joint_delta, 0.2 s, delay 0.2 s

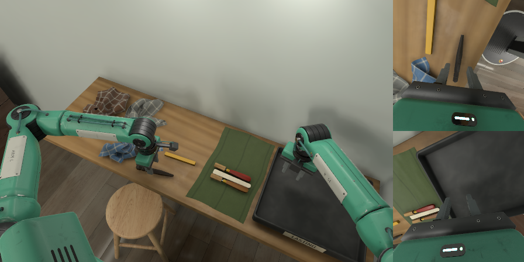R joints 112 41 -117 85 -73 79 -132, 667 -292 106, 0 0 -100, -16 -99 0, 40. L joints 86 45 -86 118 87 -91 -7, 499 168 57, 1 -1 -100, -99 -17 -1, 43. Torso joints 574. Base. Camera 133 -191 927, 53 26 -80, 44 -90 0

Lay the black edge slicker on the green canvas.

L498506498502501497499500
